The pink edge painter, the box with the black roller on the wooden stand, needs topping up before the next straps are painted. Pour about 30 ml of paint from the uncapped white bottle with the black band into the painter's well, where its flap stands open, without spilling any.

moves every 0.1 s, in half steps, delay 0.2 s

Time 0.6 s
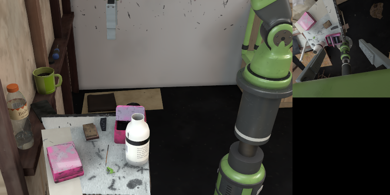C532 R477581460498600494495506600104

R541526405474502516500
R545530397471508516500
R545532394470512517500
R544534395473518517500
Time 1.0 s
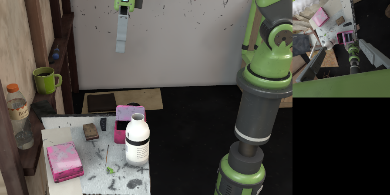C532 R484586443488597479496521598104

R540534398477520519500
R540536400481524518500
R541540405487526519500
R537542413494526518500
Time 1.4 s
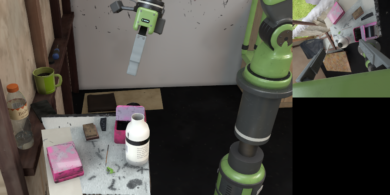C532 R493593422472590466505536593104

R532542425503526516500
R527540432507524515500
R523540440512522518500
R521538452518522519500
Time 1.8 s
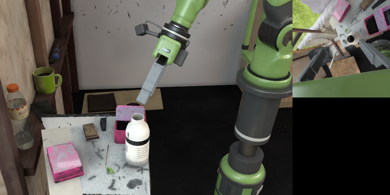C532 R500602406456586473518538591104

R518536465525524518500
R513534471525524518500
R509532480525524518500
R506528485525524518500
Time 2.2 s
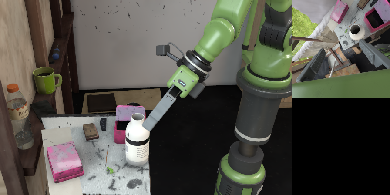C532 R504610398442581494528526592104

R504524492525524518500
R502524496525526518500
R501522502524526517500
R503522503524526517500
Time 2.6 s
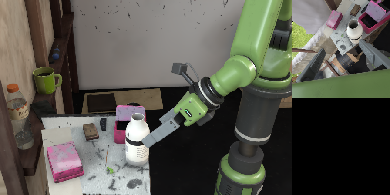C532 R505616396433571523544513589104

R502520506523528515500
R501520507521530514500
R500518510520532512500
R502518512519532510500
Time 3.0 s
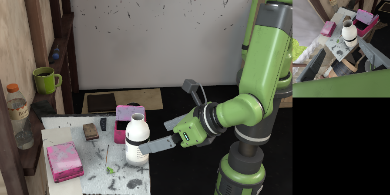C532 R505620397433558547560505580104

R502516512515528509500
R500514510512524506500
R499510508509520505500
R501508507507514502500
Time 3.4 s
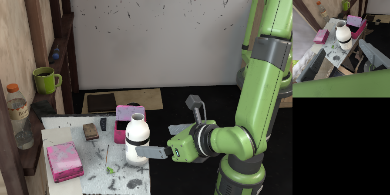C532 R505623399440550563573501568104

hold
R500502500500502500500
R500500500
R500500500
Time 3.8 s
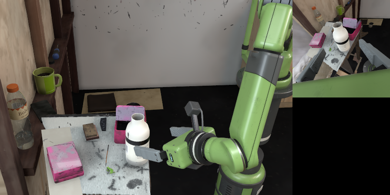C532 R506624400444547568577500563104

hold
R497504505
R490510513
R479518528
R467528542
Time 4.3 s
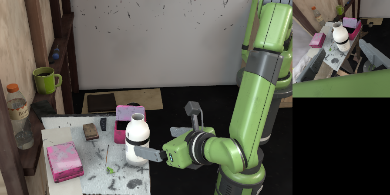C532 R505624401444547568577500563104

R459536554
R456538557
R461534547
R469526535
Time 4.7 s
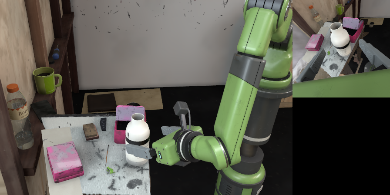C532 R497631411444547568577500563104

R482514520
hold
R498500501
hold
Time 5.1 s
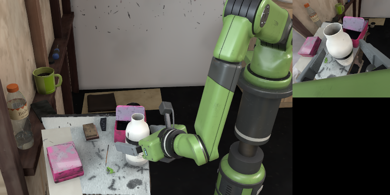C532 R493635416444547568577500563104

hold
R500500500501500502460
R500500500501500502460
R500500500500500500460
R500500500499500498460
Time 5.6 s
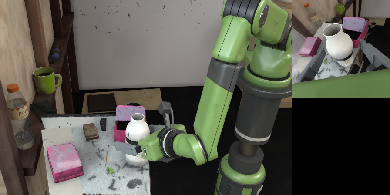C532 R493635416444547568577500563097

hold
hold
hold
hold
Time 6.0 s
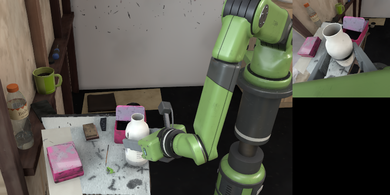C532 R493635416444547568577500563061

hold
hold
R500488500
R500476500
R500468500
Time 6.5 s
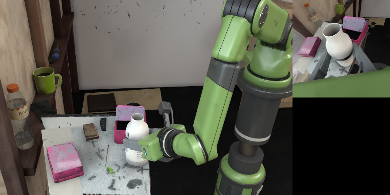C532 R493633416444548568577500563060

R500468500501500502500
R500478500
hold
hold
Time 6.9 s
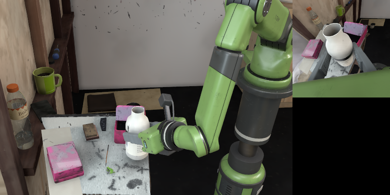C532 R493628416444547568577500563060

hold
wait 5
R500490500497500500500
R498484501493498501500
R494484499484496503500
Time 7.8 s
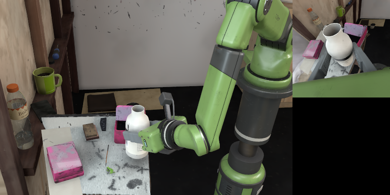C532 R493627416444548568577501564060

R492488499478492505500
R490492498471490506500
R489496499467488507500
R487498500462488507500
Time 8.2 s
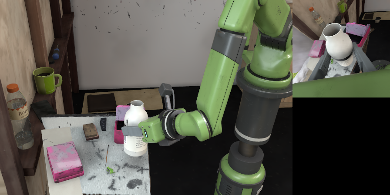C532 R491625416439555557574512566060

R486500501462488507500
R486504501464490509500
R486506501465490511500
R484506503463490512500
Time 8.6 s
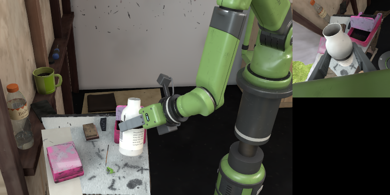C532 R488626416432564536567534566060

R483506504463490512500
R483508504463490512500
R484508503463492512500
R484510503460494512500
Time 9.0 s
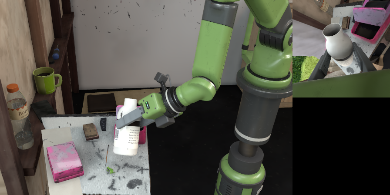C532 R485628417424564512558557558060

R484510503460494512500
R484510503462494510500
R484510503462496510500
R487510503461498509500
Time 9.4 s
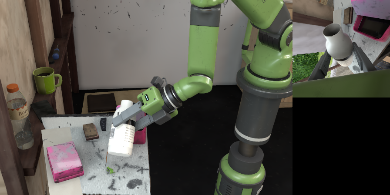C532 R482629418420559494551574544060

R490510503461500509500
R493510501465500508500
R496508498468500505500
R499504498477500503500
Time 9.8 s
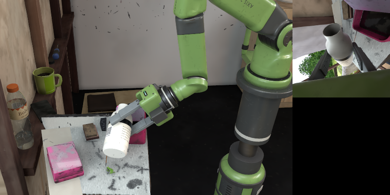C532 R480632418416551479546586523060

R499500498484500503500
hold
R500500500
hold
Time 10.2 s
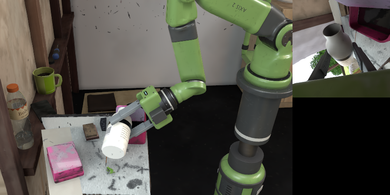C532 R479632418416546473545589513060

hold
R500498500498500501500
hold
hold
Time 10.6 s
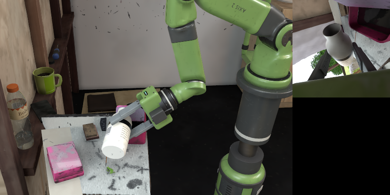C532 R479632418416546473544589513060

R500500500
hold
hold
hold
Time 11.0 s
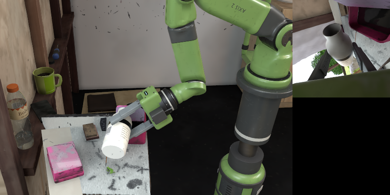C532 R479632418415546473544589512060

hold
hold
hold
hold
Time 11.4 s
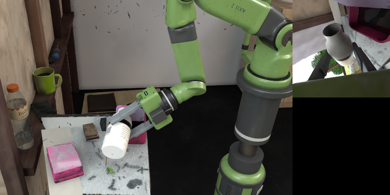C532 R479632418415546473544589512060

R500498500497500500500
R500498500496500501500
R500498500493500501500
R500500500490500500500
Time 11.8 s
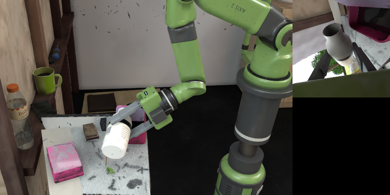C532 R479632418415545472544589511060

R500498500486500501500
R500498500484500503500
R500496497484500503500
R499496498487500503500
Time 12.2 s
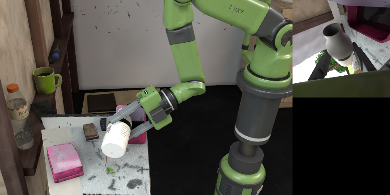C532 R479632418415542468543590502060

R500496500491500502500
R500498500494500502500
R500498500
hold
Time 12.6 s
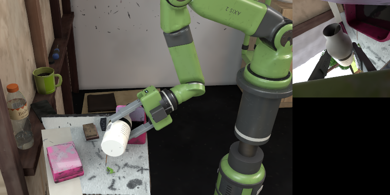C532 R479632418414538465542591497060

hold
hold
hold
hold
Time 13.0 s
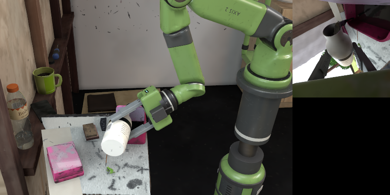C532 R479631418414538465542591496060

hold
hold
hold
hold
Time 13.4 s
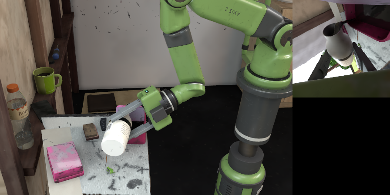C532 R479631418414538465542591497060

hold
R500498500497500500500
R500496500494500499500
hold
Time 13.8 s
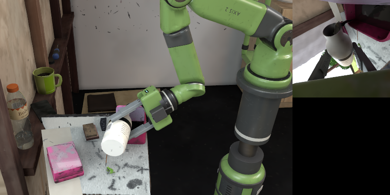C532 R479631418414538465542591496060

R501496502496500501500
hold
hold
hold
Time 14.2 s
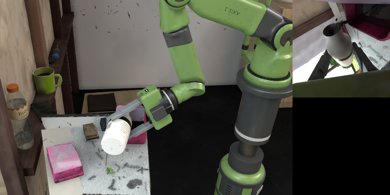C532 R479631418414537464542591493060

hold
hold
hold
hold
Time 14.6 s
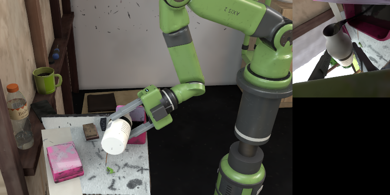C532 R479631418414537464542591493060

hold
hold
hold
hold
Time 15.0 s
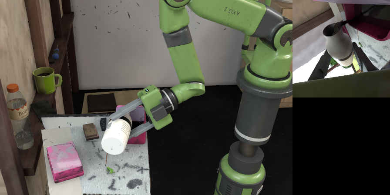C532 R479631418414537464542591493060

hold
hold
hold
hold
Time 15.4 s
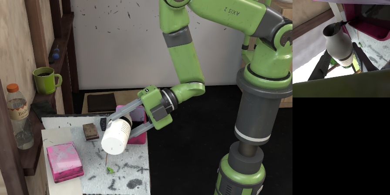C532 R479631418414537464542591493060

hold
hold
hold
hold
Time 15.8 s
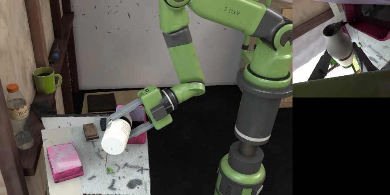C532 R479631418414537464542591493060

hold
hold
hold
hold
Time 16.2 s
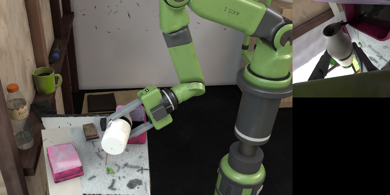C532 R479631418414537464542591493060

hold
hold
R500500500
R500502500506500501500
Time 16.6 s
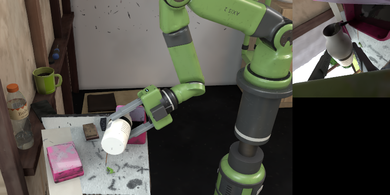C532 R479631418414537464542591493060

R500506500512500498500
R500506500520500496500
R500506500526500497500
R500504500523500497500
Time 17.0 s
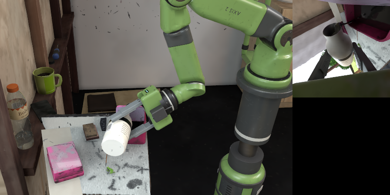C532 R479632418415541467543590500060

R500500500516500497500
R500500500509500498500
hold
hold
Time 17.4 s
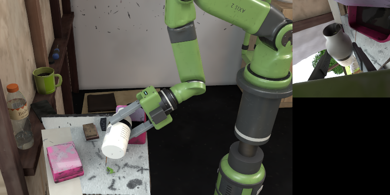C532 R479632418416546472545589512060

hold
hold
hold
hold
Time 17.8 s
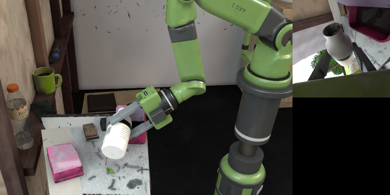C532 R479632418416546473545589512060

hold
hold
R501498502504500502500
R501498502510500500500
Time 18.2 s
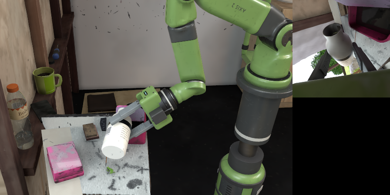C532 R479632418416547473545589512060

R501496502517500499500
R501494502523500497500
R503490503530500496500
R506490501535502492500
